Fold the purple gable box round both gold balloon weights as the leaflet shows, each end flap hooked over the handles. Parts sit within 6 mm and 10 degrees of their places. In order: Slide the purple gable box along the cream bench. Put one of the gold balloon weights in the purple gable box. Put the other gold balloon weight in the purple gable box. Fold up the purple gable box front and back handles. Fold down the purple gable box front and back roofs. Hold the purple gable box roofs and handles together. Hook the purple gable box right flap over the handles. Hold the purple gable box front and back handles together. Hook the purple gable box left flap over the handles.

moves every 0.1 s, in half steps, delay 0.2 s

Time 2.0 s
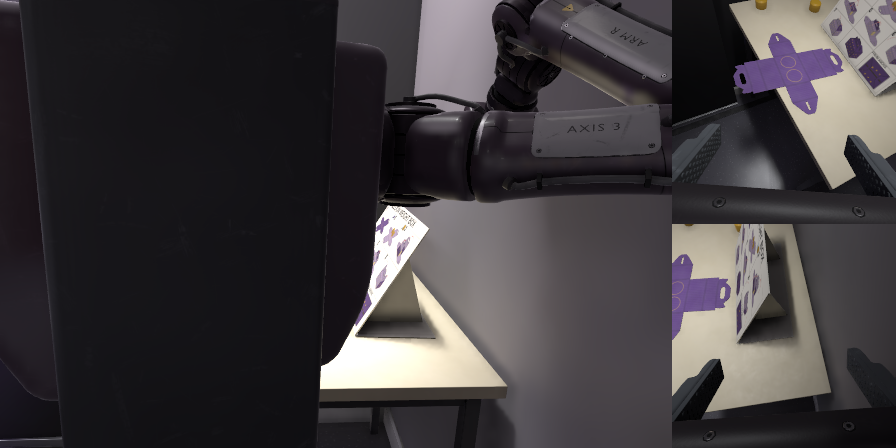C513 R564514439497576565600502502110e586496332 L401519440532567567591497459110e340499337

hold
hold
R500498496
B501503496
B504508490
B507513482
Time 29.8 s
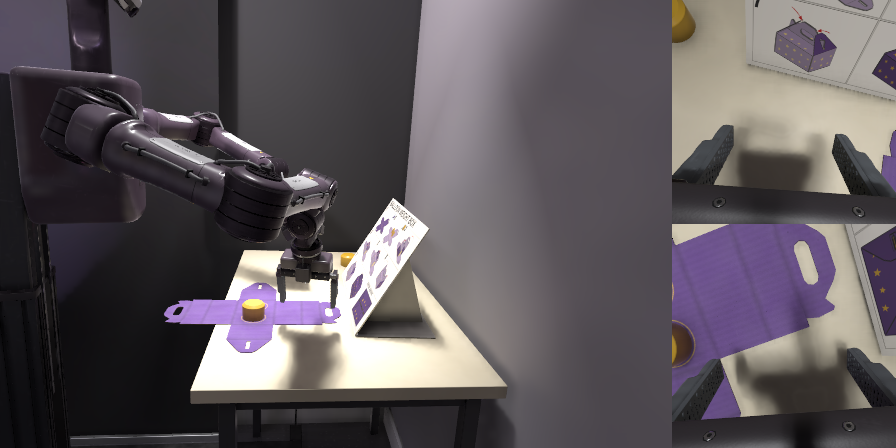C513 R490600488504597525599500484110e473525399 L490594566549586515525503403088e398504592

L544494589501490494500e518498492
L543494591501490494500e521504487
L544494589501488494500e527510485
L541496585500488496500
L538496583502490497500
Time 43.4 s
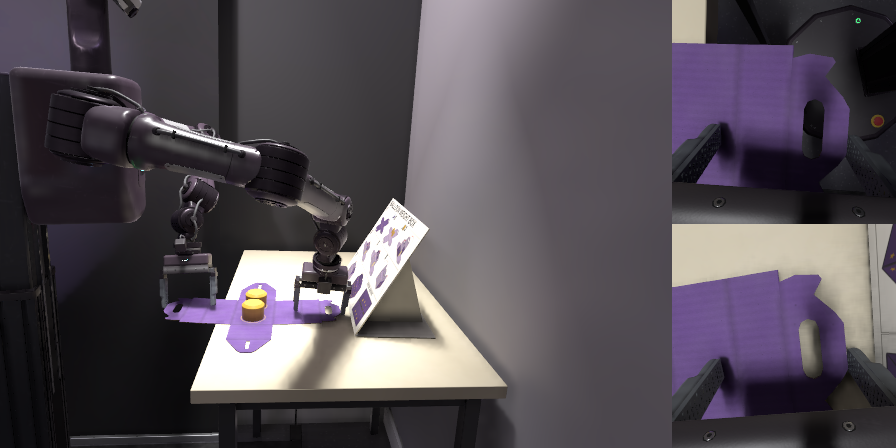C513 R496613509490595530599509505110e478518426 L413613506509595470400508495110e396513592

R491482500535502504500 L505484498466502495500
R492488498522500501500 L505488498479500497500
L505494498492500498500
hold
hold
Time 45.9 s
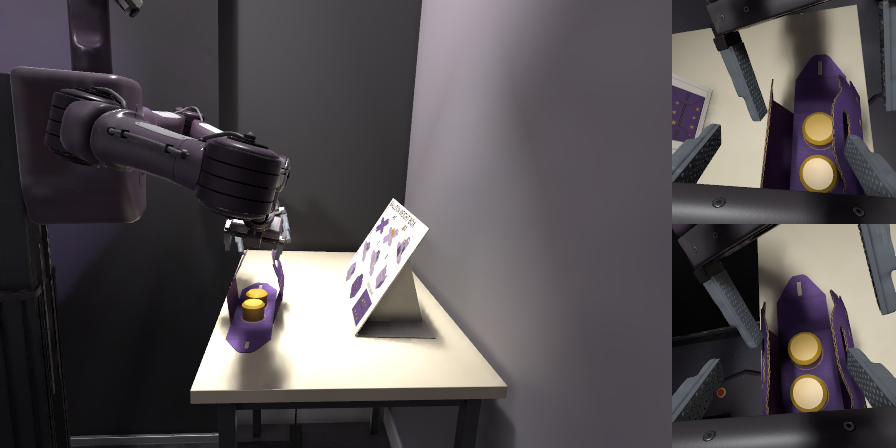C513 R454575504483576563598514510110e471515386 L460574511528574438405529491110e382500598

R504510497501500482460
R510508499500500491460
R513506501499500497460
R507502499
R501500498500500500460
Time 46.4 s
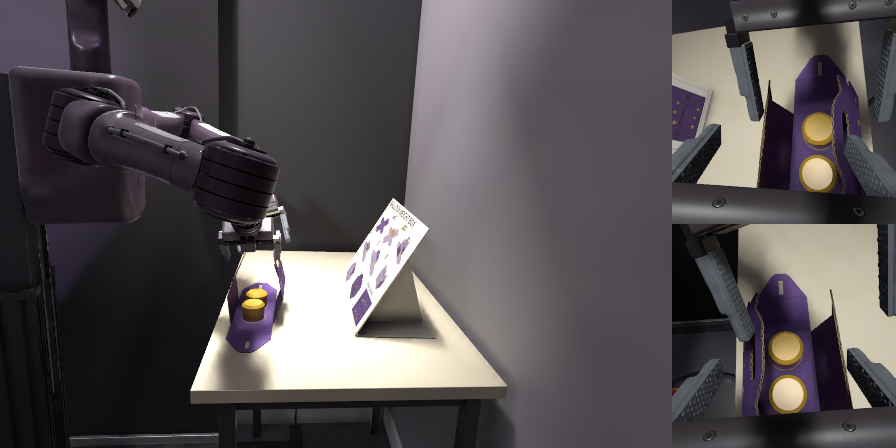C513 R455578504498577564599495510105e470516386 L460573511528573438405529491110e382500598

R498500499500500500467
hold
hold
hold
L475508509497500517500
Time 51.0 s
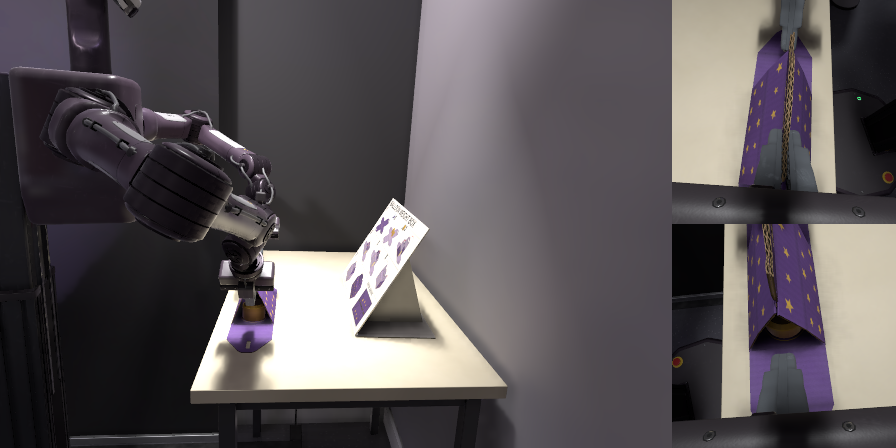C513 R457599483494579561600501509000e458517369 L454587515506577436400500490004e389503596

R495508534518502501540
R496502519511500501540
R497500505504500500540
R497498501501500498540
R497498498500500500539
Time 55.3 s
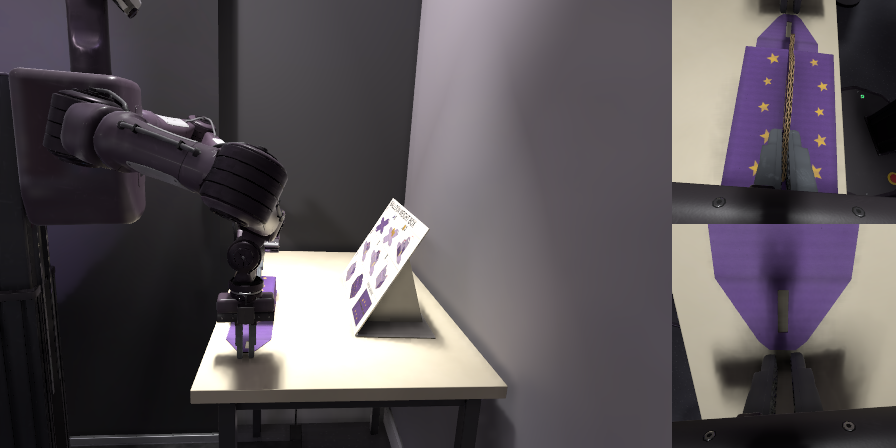C513 R460616453501600495598500519012e472517390 L454596515506577436400499491004e392507595

R498502512
R497500510503500499500
R498498508503498495500
R498496508505498482500 L496504500
R498494508508500474500
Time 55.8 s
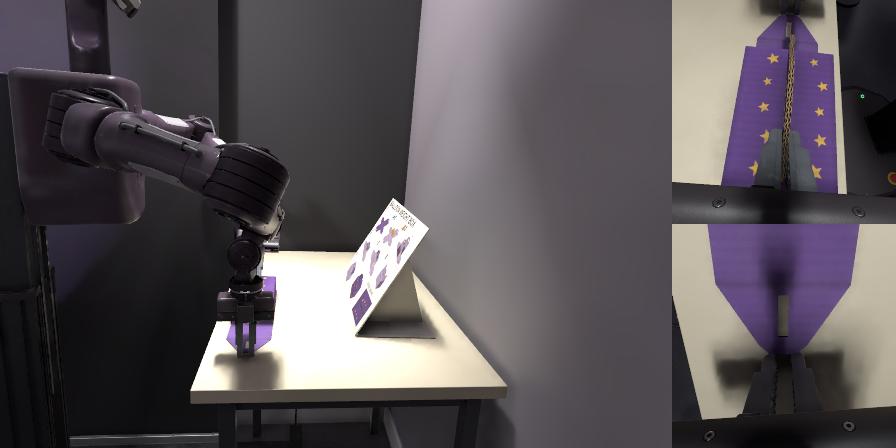C513 R460616454502600494598500519012e473518392 L454596515506577436400499490004e392507595

R496494507507514476500
R493492508506526485500e507498520
R494486506510522503500e500482488
R496478507516514520500
R497470510525504525500
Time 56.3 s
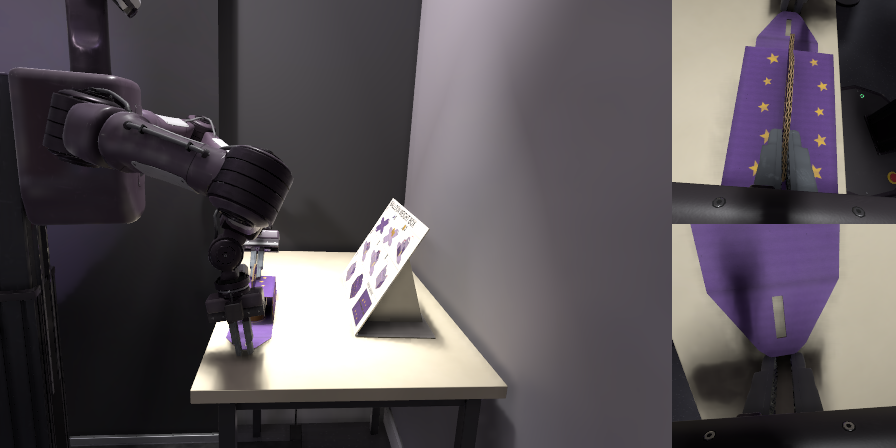C513 R460614454517598496598483508012e473518394 L454596516506577436400499491004e392507595

R498460515531494522500
R499450522533490514500
R498444529535490508500
R496442536535494504500
R494444543533498503500
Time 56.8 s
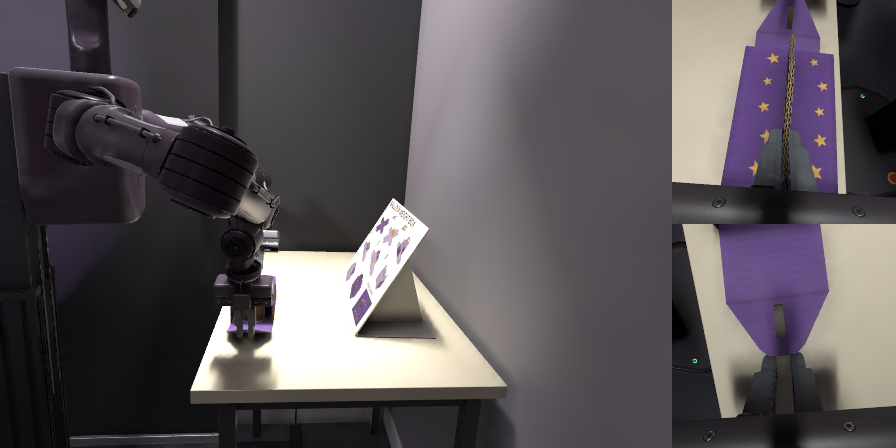C513 R460604458499598520600500507012e465512376 L454596516506577436400499490004e391507595

R495450545530500503500
R495458545529500502500
R495468550526500503500
R495474554523500504500
R493480558518500501500
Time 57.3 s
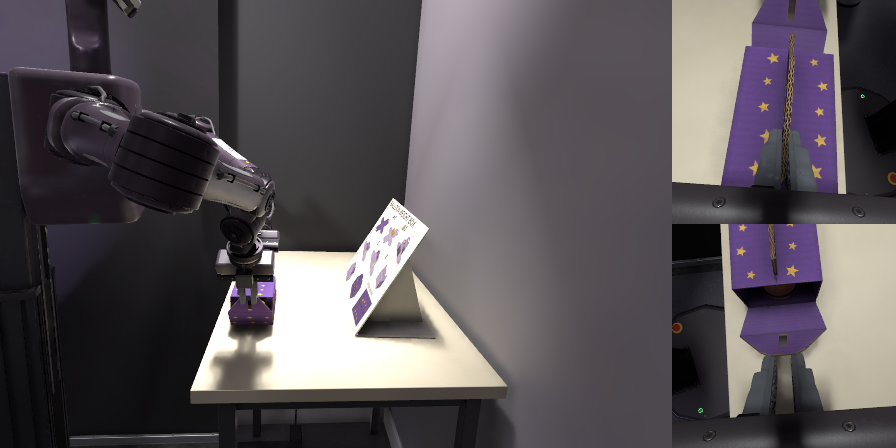C513 R459591470496588547600500509012e456509366 L454596516506577436400499490004e392507595

R493486558512500500500e530508536
R493494553e538504542
R495496545
R495498525
hold
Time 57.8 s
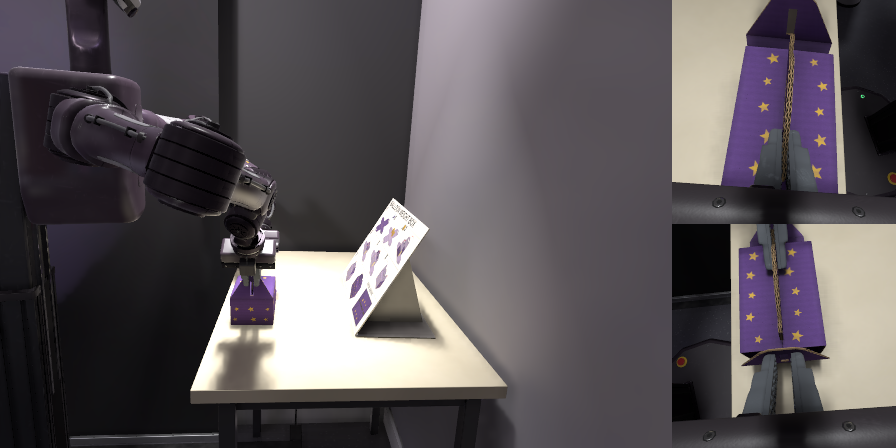C513 R457587486495582557600500509012e462511372 L454596515506577436400499490004e392507595

hold
hold
hold
L499504497
R499500502 L501504498
R498502515
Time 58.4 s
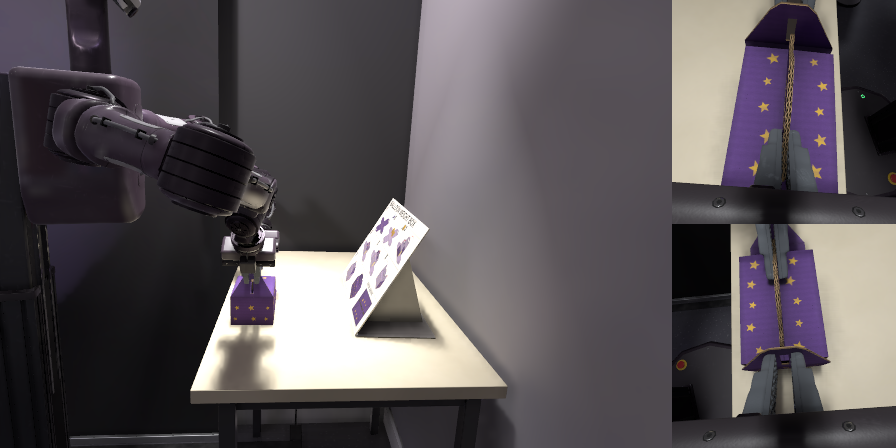C513 R457587488495582557600500509012e464512375 L454596515506577436400499490004e392507595

R498502529
R495506529
R496510523
R497512517
R498510512 L498504499501500498500
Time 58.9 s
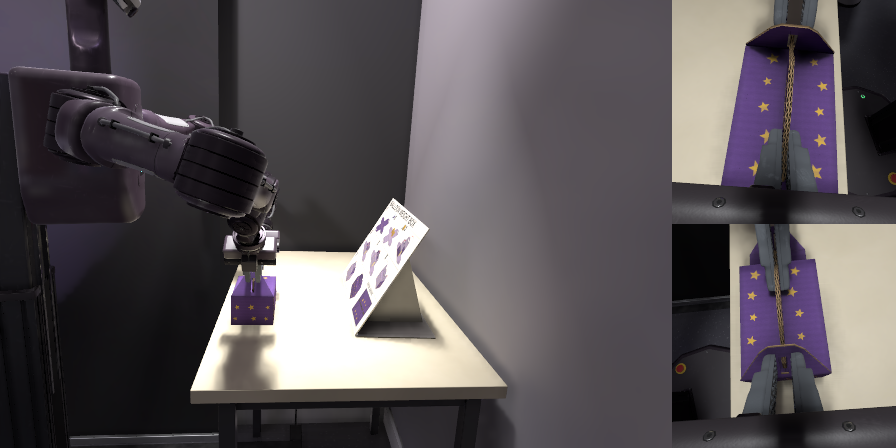C513 R457588492495582557600500509012e468513380 L454596515506577436400499490004e392507595

R498506508
hold
hold
R498500499500500500488
hold
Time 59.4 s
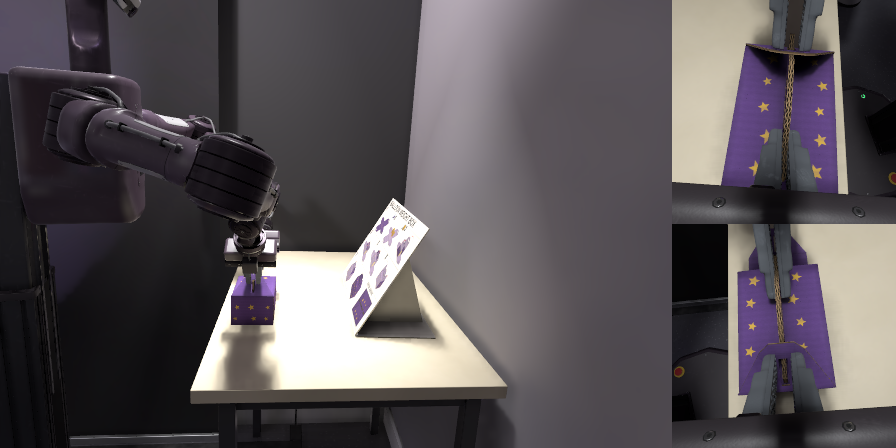C513 R456590495495582557600500509012e469515384 L454596515506577436400500490004e392507595

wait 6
L498504499500500500517
hold
hold
hold
hold
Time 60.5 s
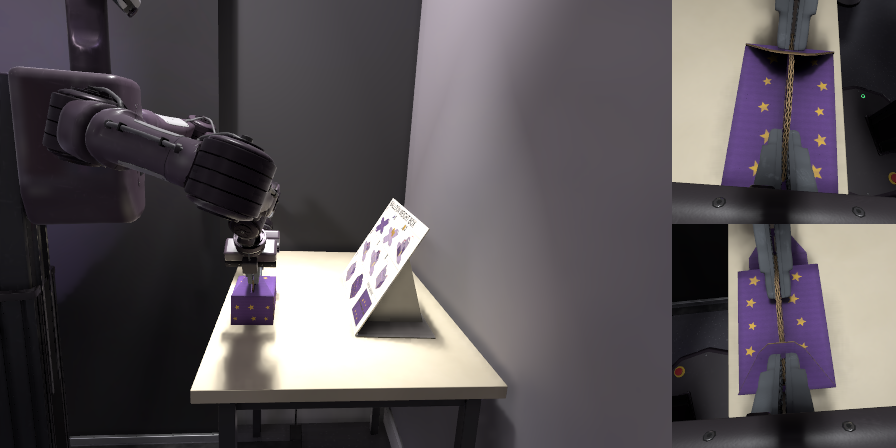C513 R456590495495582557600500509003e469515383 L454596515506577436400500490004e392507595

hold
L495486509
L493458528
L491440548504502500500
L490448563512502500500
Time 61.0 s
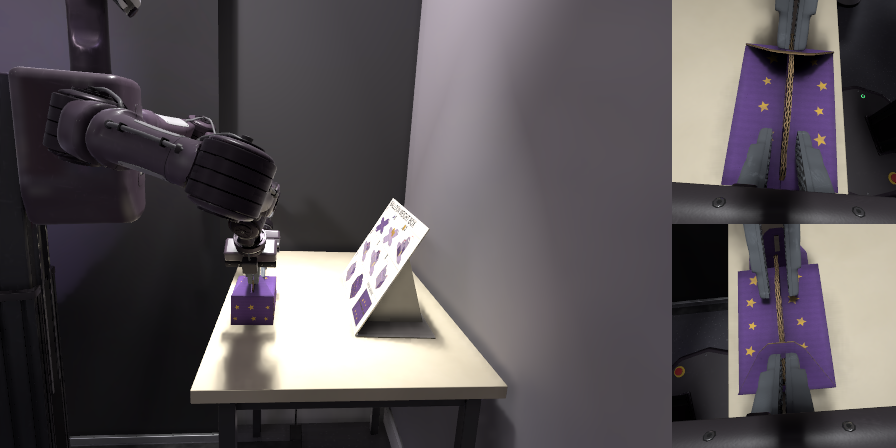C513 R456590495495582557600500509003e469515383 L454595516506576436400499490021e391506595

L491474573521504500500
L491504577531504502500
L493522578536504502500
L493532578538506501500e516478495
L492540576538506501500e523482492
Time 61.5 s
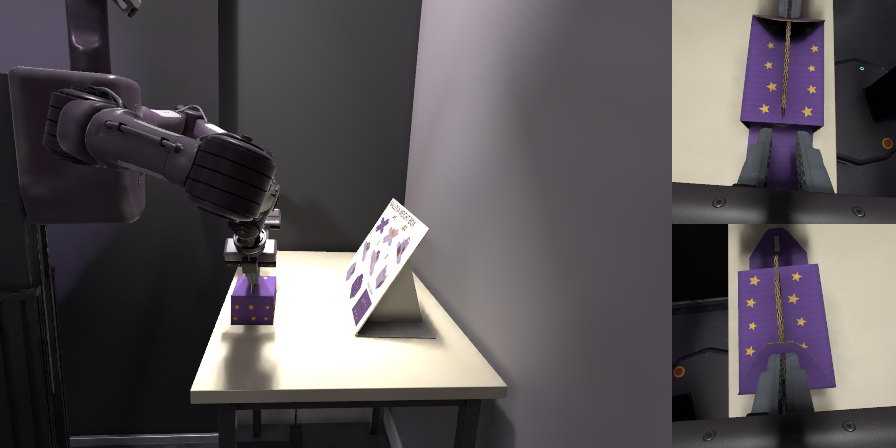C513 R456590495495582557600500509003e469515383 L452586534505585448400501493021e384498597

L493546570538506501500
L493554561537504503500
L493560553537504503500
L493562549537506503500
L495558541533504503500
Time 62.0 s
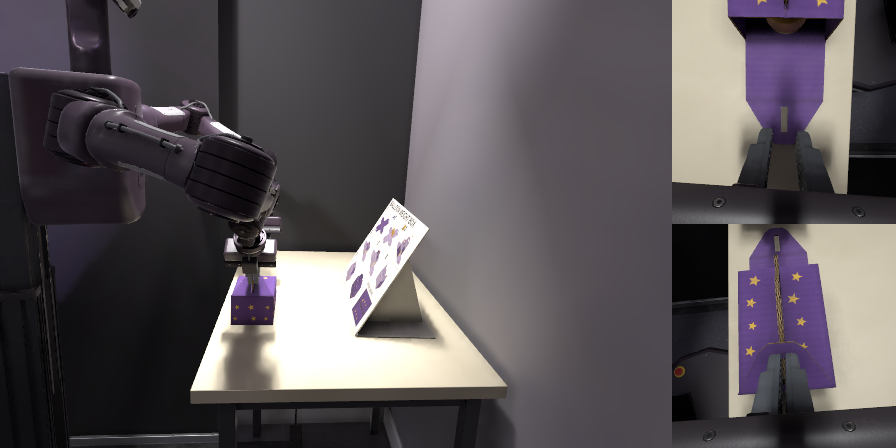C513 R456590495495582557600500509003e469515383 L451598554501598481400501498021e389496595

L498540529524502502500
L498516512512502500500
L498502503
hold
hold
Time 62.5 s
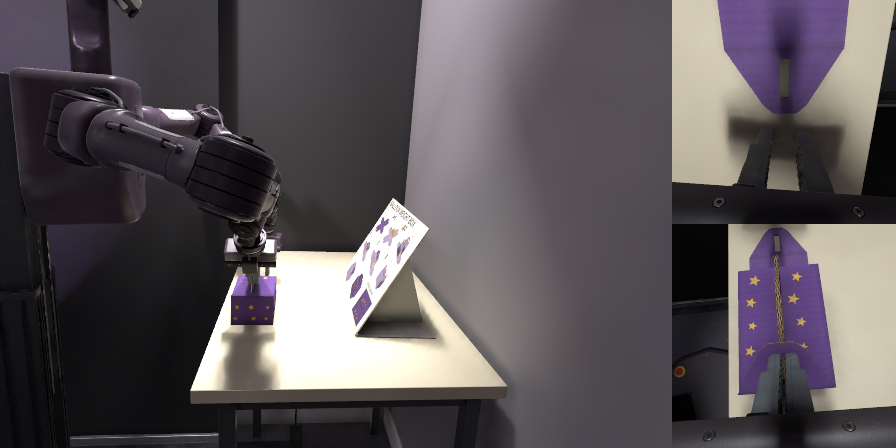C513 R456590495495582557600500509003e469515383 L450611564499600505400499502021e399498592

L497514496500500500491
L498526495
L498524495
L497516496
L497508494
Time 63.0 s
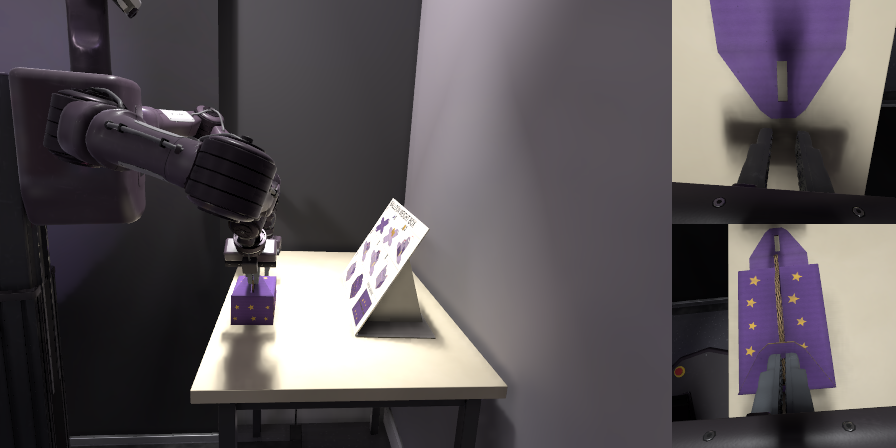C513 R456590495495582557600500509003e469515383 L450614563499600505400499502021e400500591

L500502488
L499502486
L500502484
L500500488498500499500
L500498488497500494500
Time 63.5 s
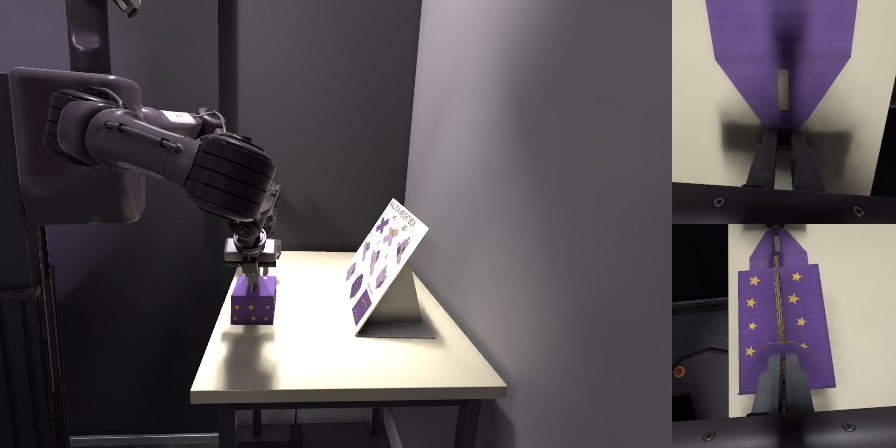C513 R456590495495582557600500509003e469515383 L450616562499600506400499501012e401501591

L499496490496502482500
L499494490497500473500e443514528
L498492492499488474500e447518525
R498500503 L496492491498476483500
L496486491489478503500
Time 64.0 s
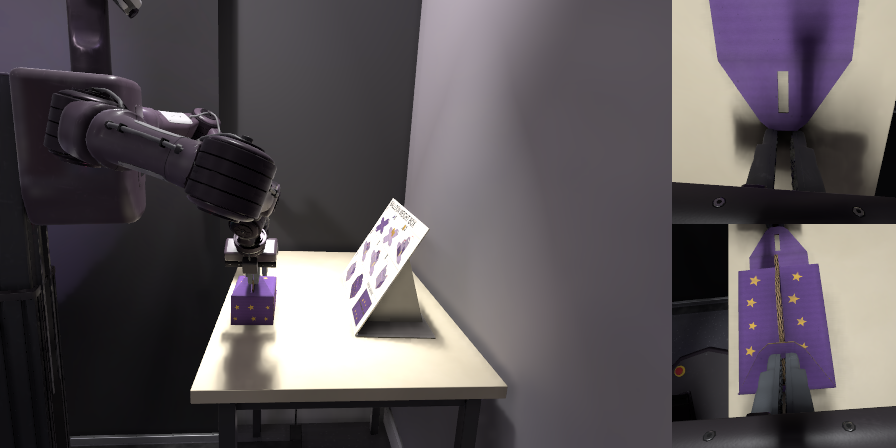C513 R456590495494582557600500509003e469515383 L450615561511599506401511501012e394502594

L499478490479486518500
L501468487470498520500
L503460483466508515500
L504452477466510508500
L503444470467510502500
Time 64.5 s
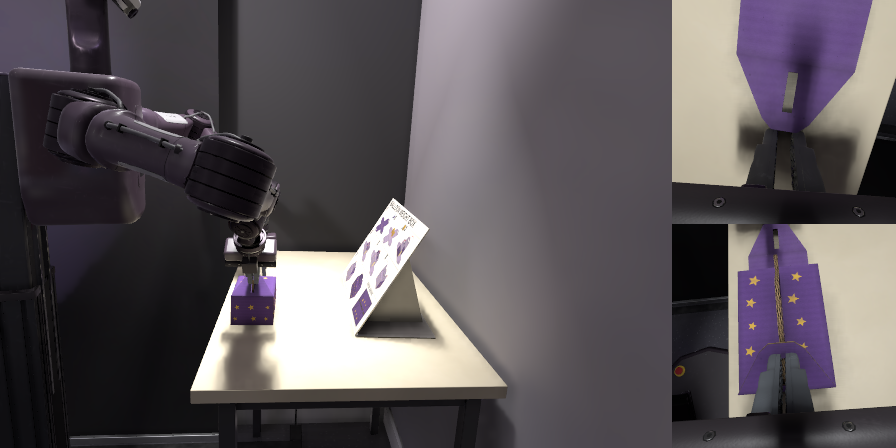C513 R456590495495582557600500509003e469515383 L449611560507600496401506485012e390502596

L503442463466506499500
L501446457467502497500
L503450454470500497500
L504456452471500498500
L503466449474500497500
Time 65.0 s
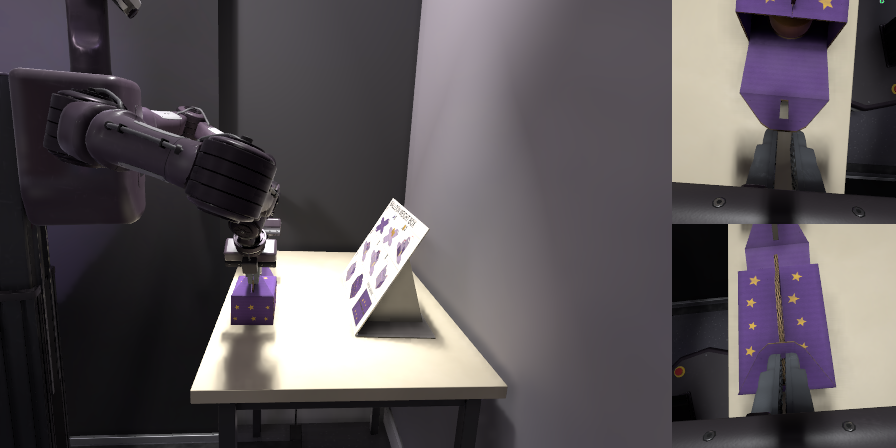C513 R456590495495582557600500509003e469515383 L451597552503593465400500491012e383500598

L502474444478500499500
L504482440482500499500
L504488440489500499500
L504492445e524496495
L501496453498500499500e523498492
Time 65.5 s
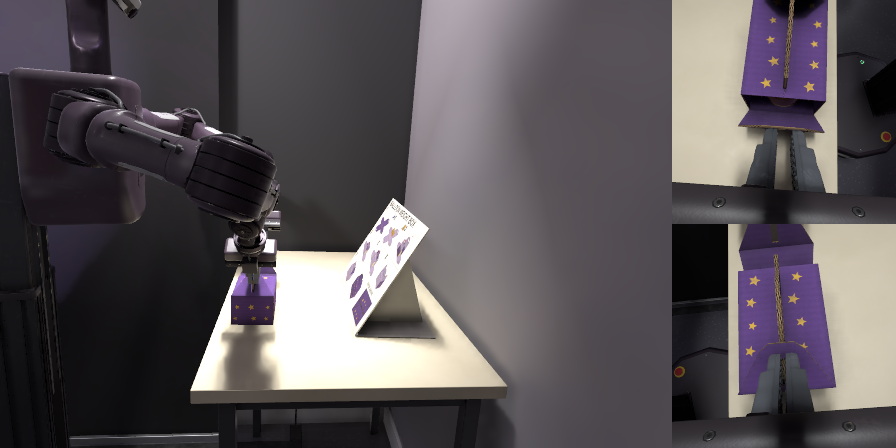C513 R456590496495582557600500509003e469515384 L452588537505583445400500491012e381502598

L500498472
hold
hold
hold
hold
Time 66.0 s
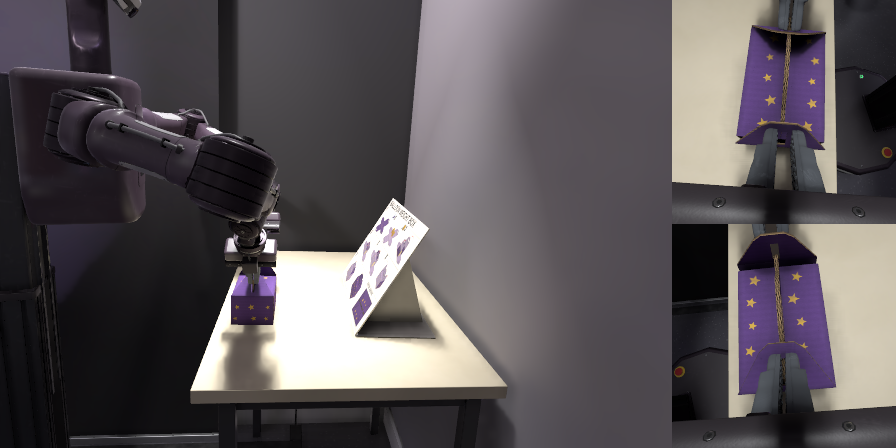C513 R456590496495582557600500509003e469515384 L453587527505582443400500491012e385502597

L500500484
L502504469
L502506469
L500508475
L500510479
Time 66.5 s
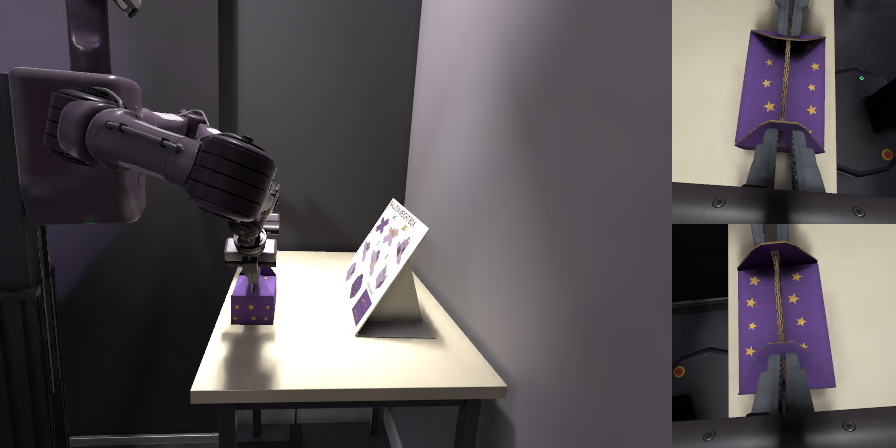C513 R456590496495582557600500509003e469515384 L453588524505582443400500491012e387502597

L500510484
L499506490
L498502495
hold
hold
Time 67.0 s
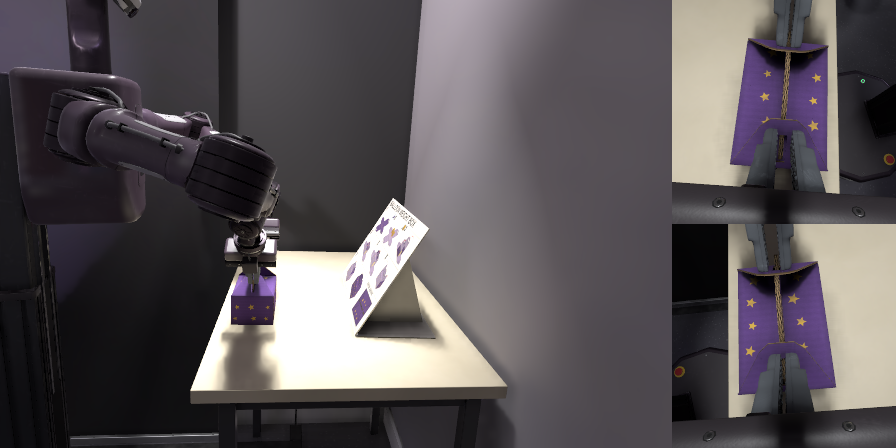C513 R456590496495582557600500509003e469515384 L453590520505582443400500491012e389504596

R498500499500500500513 L498502495500500500504
hold
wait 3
L497502496
R497490494 L496490503
R498472483 L497472514
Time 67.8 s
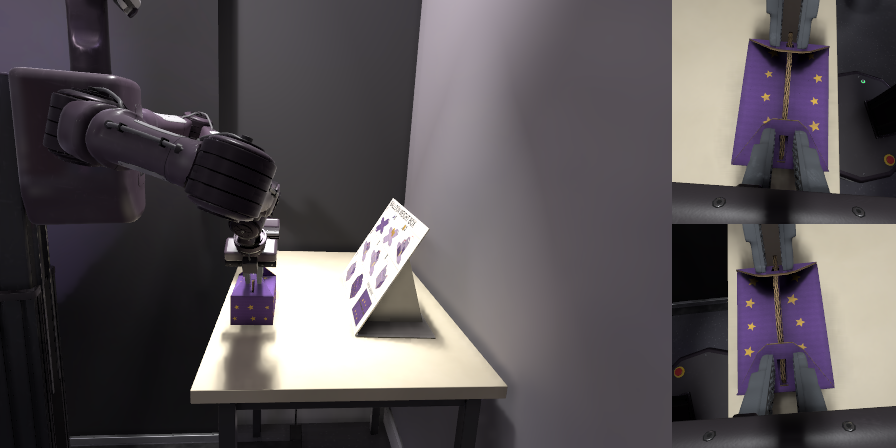C513 R456590495495582557600500509016e469515383 L454590520505582443400500491016e390504596

R496448470501500498540 L491448527500500500540
R489428462500500500540 L483428534500500500540
R482420458500500500540 L475420536500500500540
R479422460500500500540 L470422533
R482442471500500500536 L476442523
